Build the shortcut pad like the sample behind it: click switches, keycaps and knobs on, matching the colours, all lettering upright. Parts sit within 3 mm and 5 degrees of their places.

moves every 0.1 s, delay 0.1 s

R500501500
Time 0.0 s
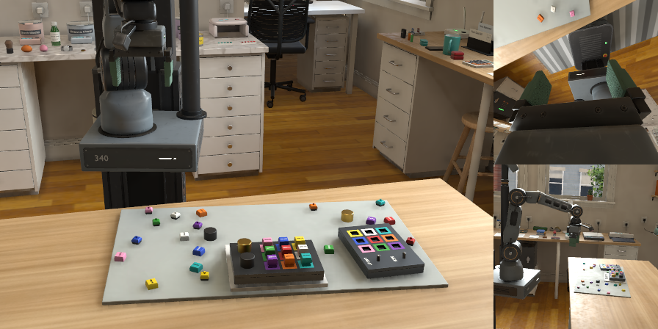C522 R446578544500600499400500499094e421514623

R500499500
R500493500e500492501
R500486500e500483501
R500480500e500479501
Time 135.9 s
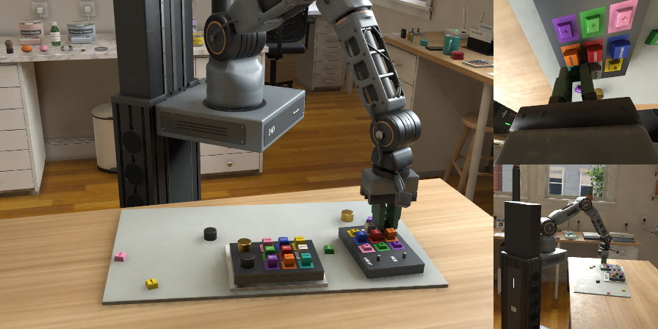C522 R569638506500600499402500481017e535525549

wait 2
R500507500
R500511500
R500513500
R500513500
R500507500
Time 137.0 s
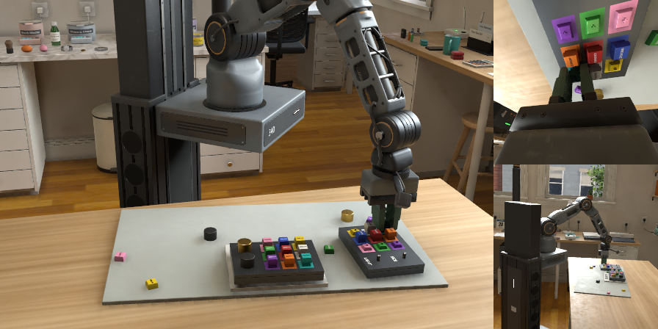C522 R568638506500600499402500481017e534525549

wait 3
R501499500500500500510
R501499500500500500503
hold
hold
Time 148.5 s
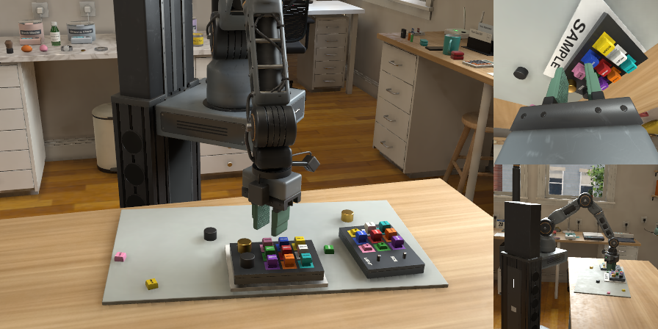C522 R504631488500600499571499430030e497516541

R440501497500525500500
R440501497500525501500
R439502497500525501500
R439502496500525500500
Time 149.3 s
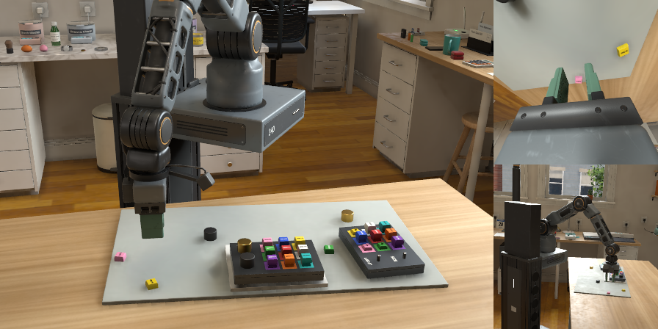C522 R451633487500600499502499400030e469523540

R476518498500511500500
R488516499500505501500
R496511499
R499506499
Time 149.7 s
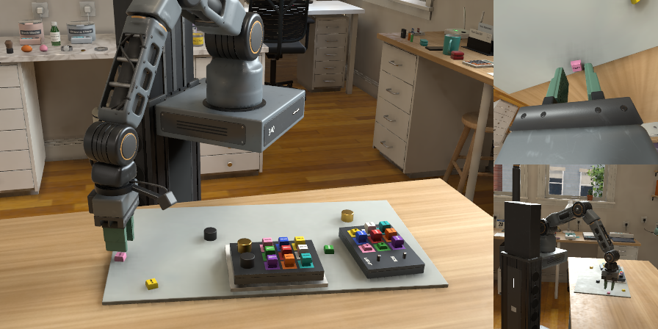C522 R441640486500600500489500401030e464529538

hold
R501502500
R501502500500501500500
R500501500
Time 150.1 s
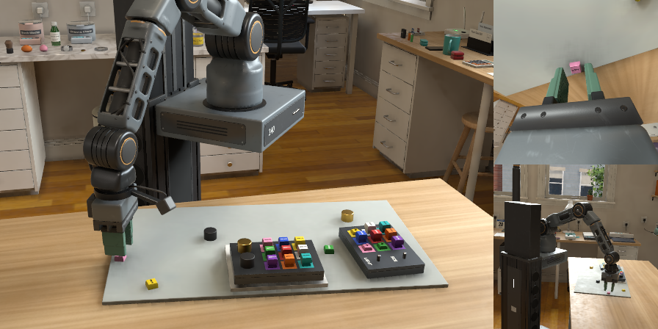C522 R441641486500600500489500401030e464530538

hold
hold
R500507500
R500513500500499500500
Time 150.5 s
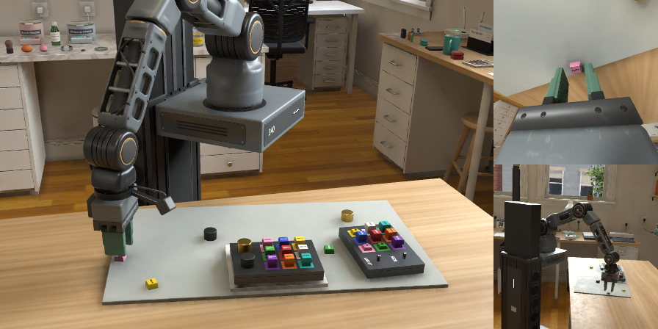C522 R441642486500600500488500401030e464530538

R500513500
R500509500
R500506500
hold
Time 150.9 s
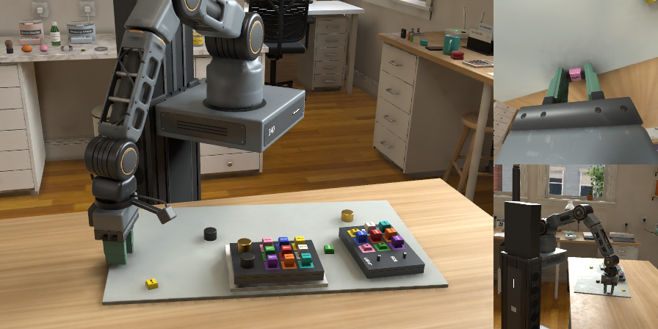C522 R441646486500600500489500401030e463533536

hold
R501500500500500500470
hold
R500501500
hold
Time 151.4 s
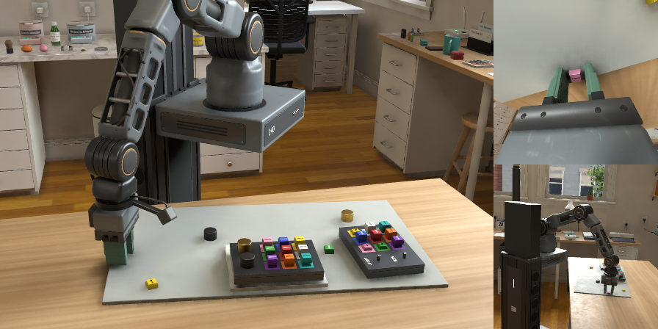C522 R441646486500600500489500401030e463533536

hold
hold
hold
hold
R501492500
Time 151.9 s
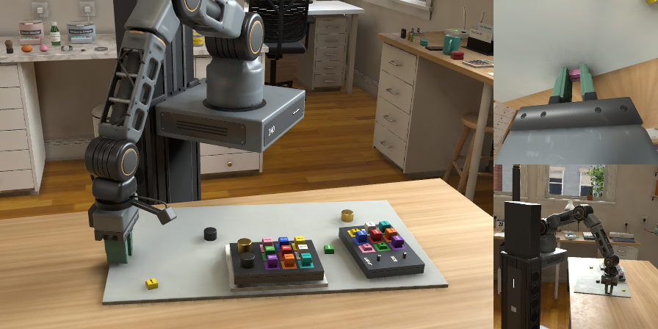C522 R441646486500600500489500401017e463533536

R504482500
R515473501500499500500
R528469501500498500500
R544474501500497500500
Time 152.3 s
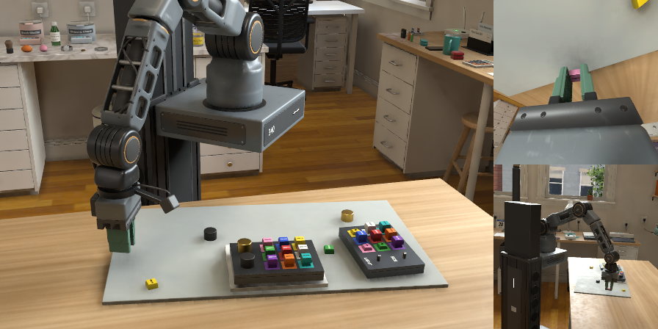C522 R445636486499600499490499401017e468523540

R555484501500496500500
R560492501500495500500
R561498502500495499500
R561500502500495499500
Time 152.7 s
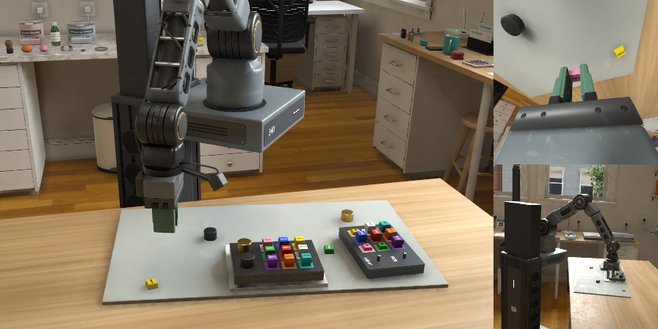C522 R470629486499600499496499400017e482516541

R562501502500495500500
R562502501500495500500
R562502501500495499500
R562501502500495499500
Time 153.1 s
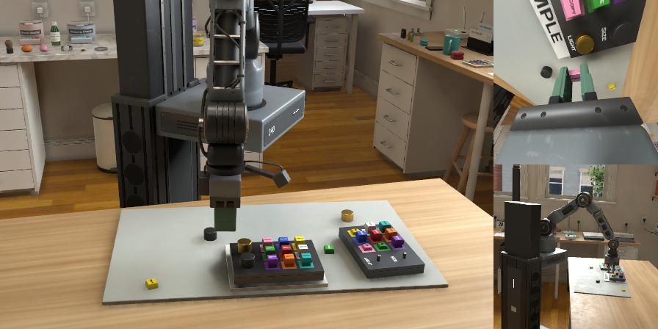C522 R497629487499600499504499400017e497516541

R561501502500496499500
R562501501500496500500
R562502501500495500500
R561503501500495499500
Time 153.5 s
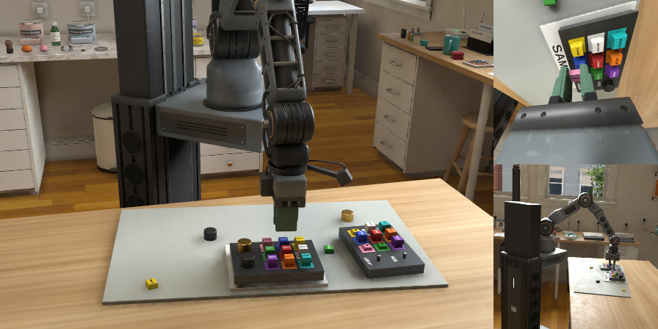C522 R525629488499600499511499401017e511518542

R560504501500495499500
R553506502501496500500
R544508501500497500500
R530510500500498499500
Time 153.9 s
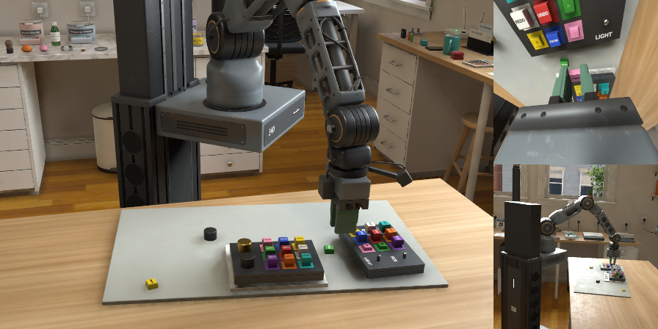C522 R549631488499600500517500402017e524524542

R518511500500498499500
R508509500
R503506500
hold
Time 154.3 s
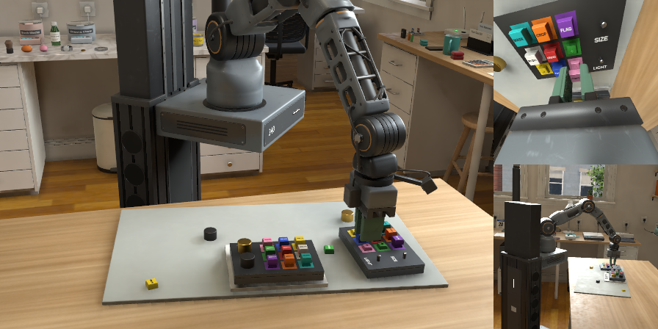C522 R557635488500600499519499402017e527528542

hold
hold
R499505500
R499508500
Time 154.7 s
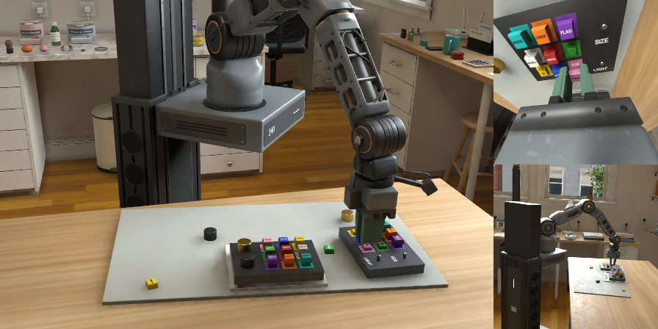C522 R556636488500600499519499402017e527528541

R500508500
R500507500
R500505500
R500503500
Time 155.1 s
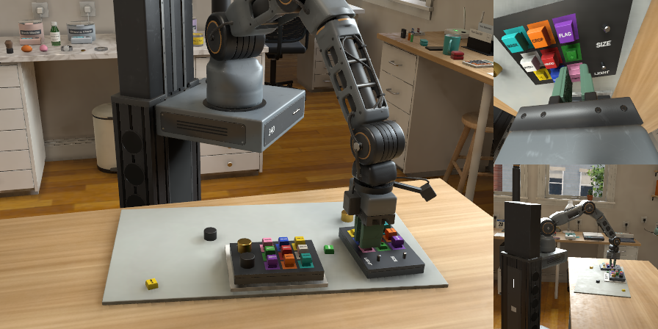C522 R557638488500600499519499402017e527530541

R500502500
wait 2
R500507500
R500511500
R499514500
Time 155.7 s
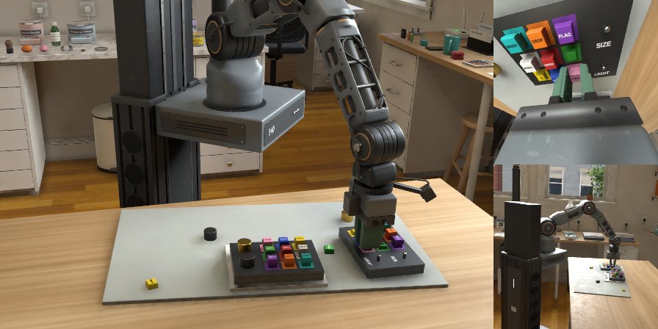C522 R557638488500600499519499402017e527530541

hold
R499507501
R499500501
R499499500
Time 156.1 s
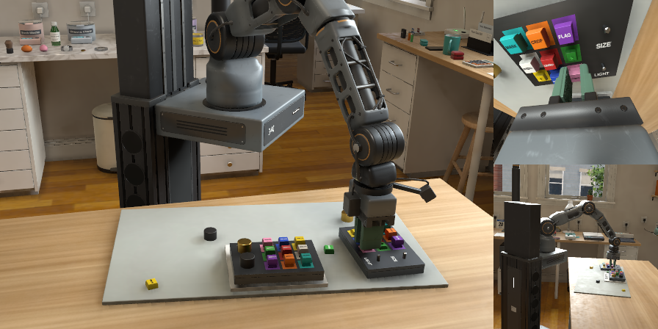C522 R557638488501600499519499402017e527530541

hold
R499498500
hold
hold
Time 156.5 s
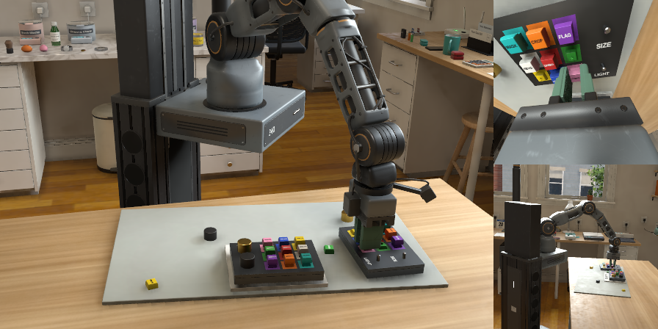C522 R556638488500600499519499402017e527530541

R500498500500500500510
R500498500500500500503
hold
hold
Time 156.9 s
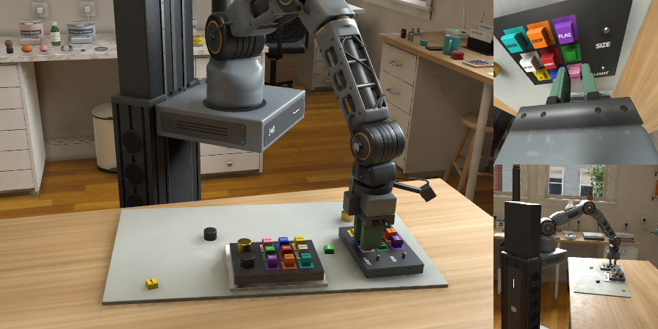C522 R556638488500600499519499402027e527530541

hold
hold
hold
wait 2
R498493499
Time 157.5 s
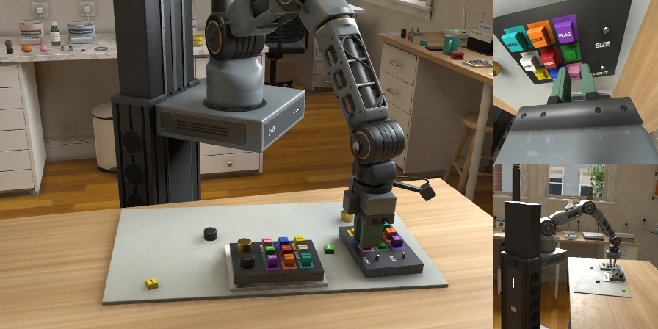C522 R556638488500600499519499402020e527530541

R494485498500500500510
R478485495500498500500
R462489491500497500500
R450493486500497500500
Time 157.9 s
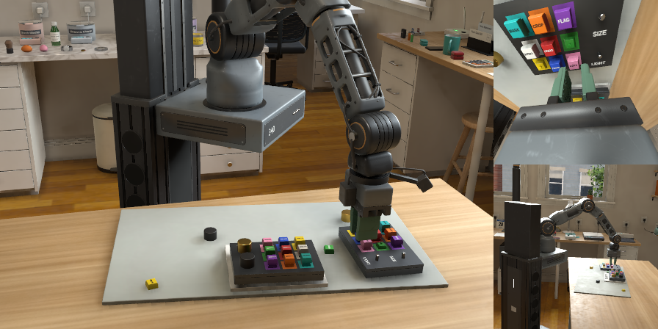C522 R550632487500600499521499402028e521524541

R444497485500496500500
R442499485500496500500
R442501485500496501500
R442501485500496501500
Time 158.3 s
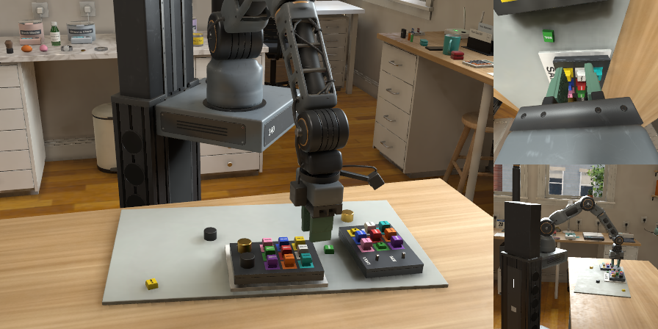C522 R525630480501600499527499404030e508522538

R442501485500496500500
R443501485500496500500
R442502485500496501500
R442502485500496501500
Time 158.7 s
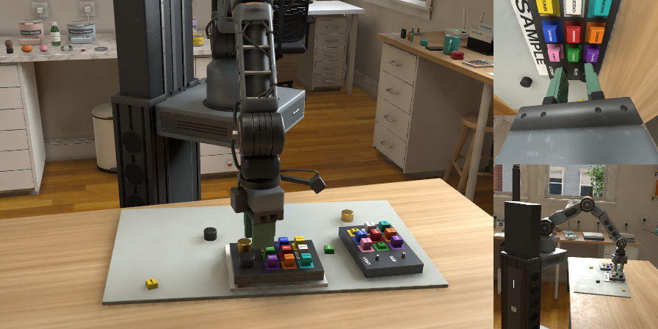C522 R499630474500600500533499406030e494524535

R443502485500496500500
R443504485500496500500
R444508485499496501500
R452515488499496501500
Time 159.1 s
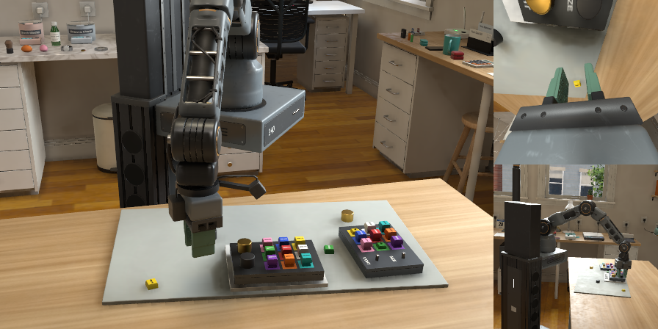C522 R473631468500600500539500408030e481531532

R464519491500497500500
R479519494
R490517497
R497512499
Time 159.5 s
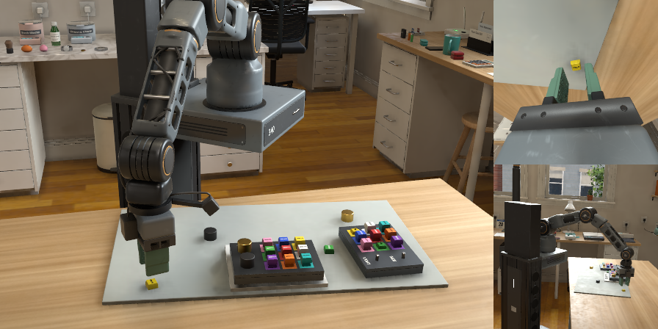C522 R459638464500600500542500409030e475540530

R500507499
hold
hold
hold
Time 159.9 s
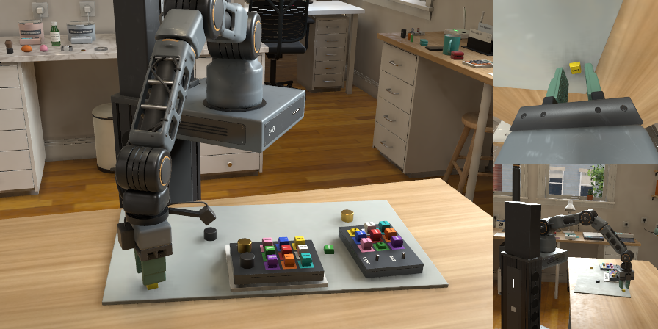C522 R459641464500600499542500409030e475541529

R500507500
R500513500500499500500
R500513500
R500509500
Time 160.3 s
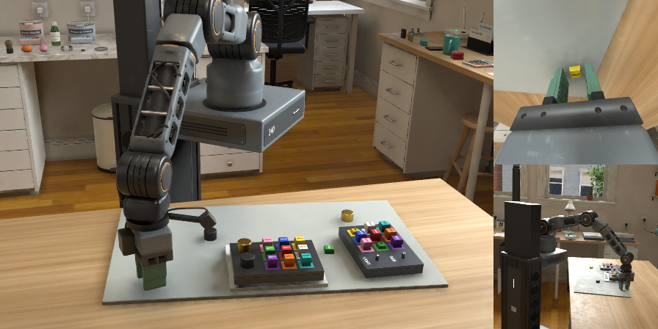C522 R459644464500600500543500410030e475544529

hold
R500502500
R500501500500500500470
hold
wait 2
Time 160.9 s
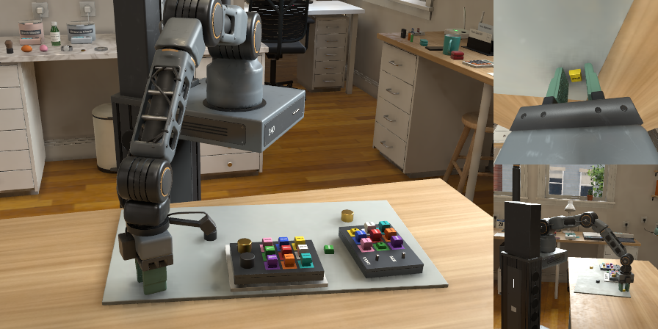C522 R459646464500600499543500410030e474544528

hold
hold
hold
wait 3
R501492500500501500500
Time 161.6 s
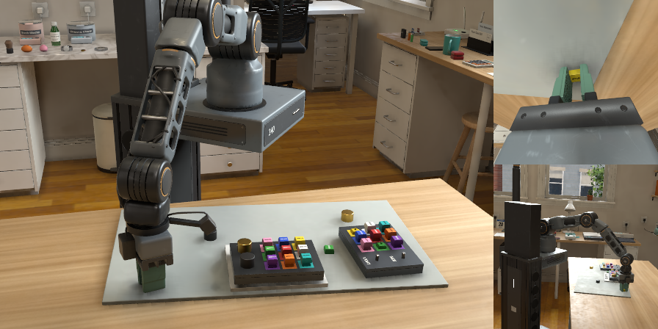C522 R459646464500600499543500410017e474544528

R504482501500504500500
R512474505500513500500
R521471509500522500500
R530476513500530500500
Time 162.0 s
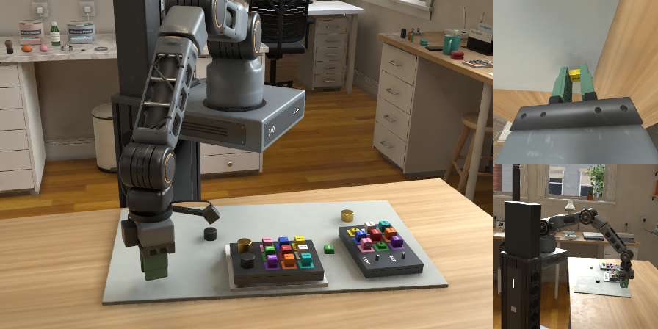C522 R463637465500600499529499404017e478534531

R535484515501535500500
R536491515501537500500
R536496515500538500500
R536499515500538500500
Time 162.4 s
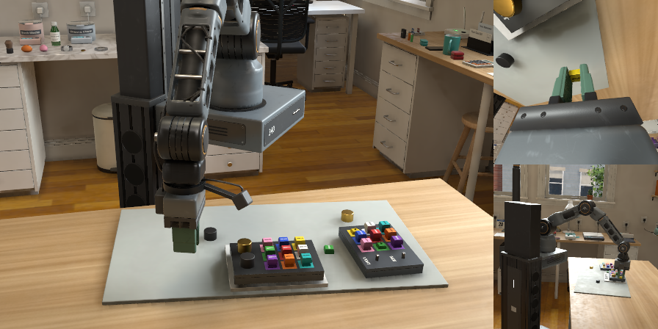C522 R478630472499600499477499403017e486524535

R536500515500537499500
R536501515500538499500
R536501516500538500500
R536501515501537500500
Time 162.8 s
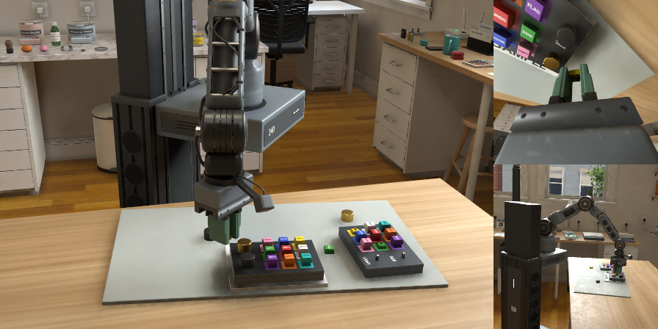C522 R494629478500600499428499431017e494520538

R536501515500538500500
R535501515500538499500
R536501515500538499500
R536501515500538500500
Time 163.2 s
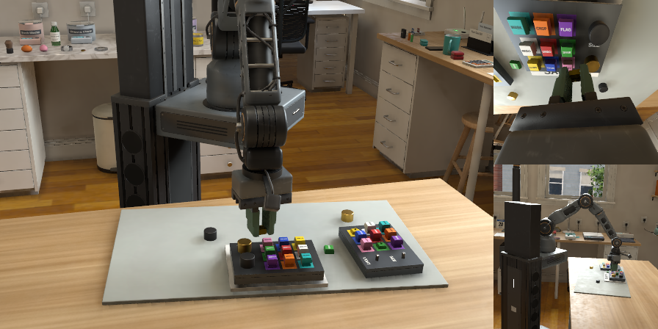C522 R510629485500600499402500482017e503517541

R536501516500538500500
R536501515500537499500
R536501515500538499500
R536502515500538500500
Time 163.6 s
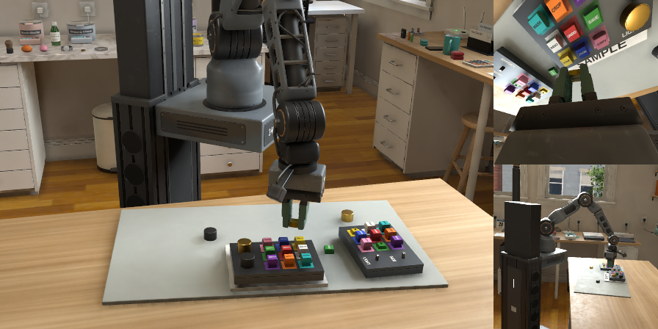C522 R526629492500600499408500538017e512516544

R536502515500538500500
R536503515500538499500
R536505515500537499500
R531506513501532500500
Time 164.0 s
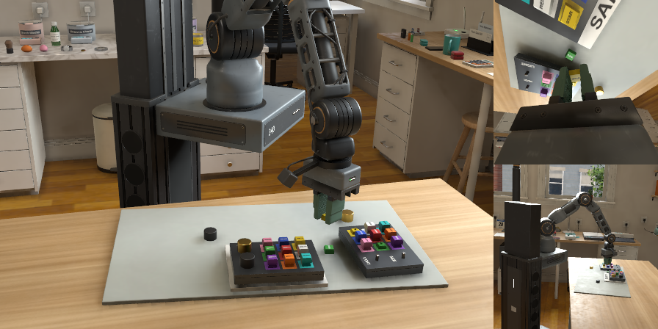C522 R543630498500600499443501582017e520516547

R526508511501528500500
R518510508500520499500
R512510505499513499500
R506507502500507500500
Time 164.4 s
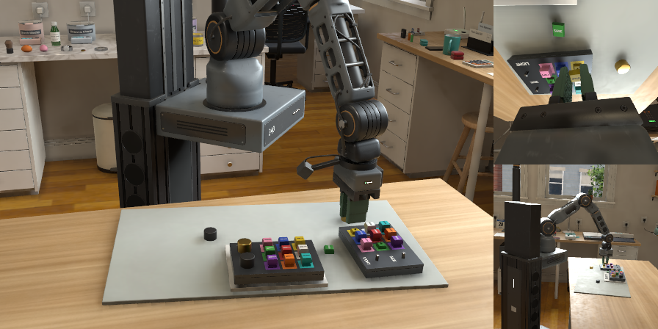C522 R553633503501600499477501597017e526519548

R502505501
R501503500
hold
hold
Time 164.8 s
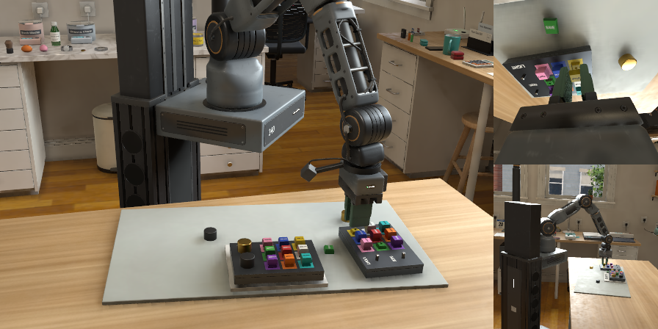C522 R554635503500600500481500598017e526520547

hold
R499505500500501500500
R499508500
R500508500500501500500
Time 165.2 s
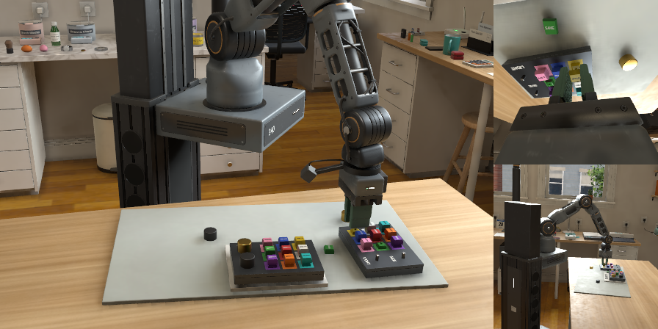C522 R554636503500600500481500598017e527521547

R500507500
R500505500
R500503500
R500502500
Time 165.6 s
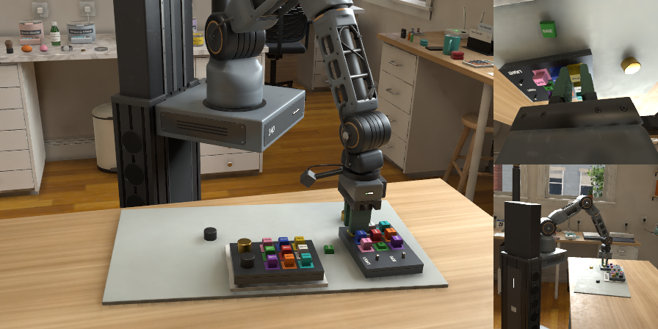C522 R554638503500600500482500598017e527522546

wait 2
R500507500
R500512500
R500513500
R500513500500500500500
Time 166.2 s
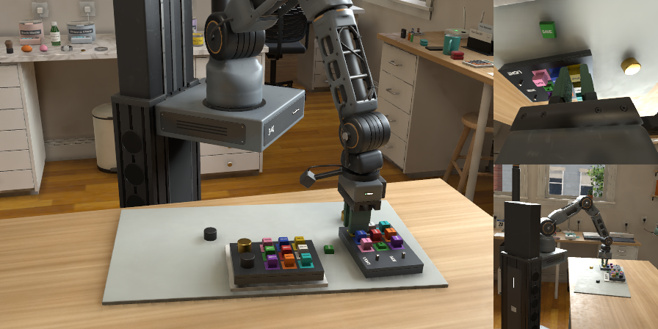C522 R554638503501600499482501598017e527522546

R500507500
R500501500
R500499500
hold
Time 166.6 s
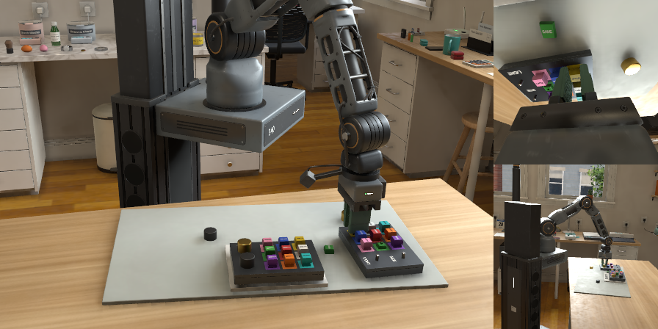C522 R554638503500600500482500598017e527522546

hold
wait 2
R500498500500500500510
R500498500500500500503
hold
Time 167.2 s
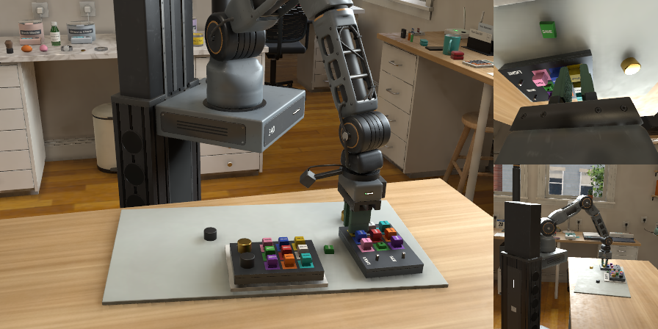C522 R554638503500600500482500598022e527522546

hold
hold
R500502500
hold
hold
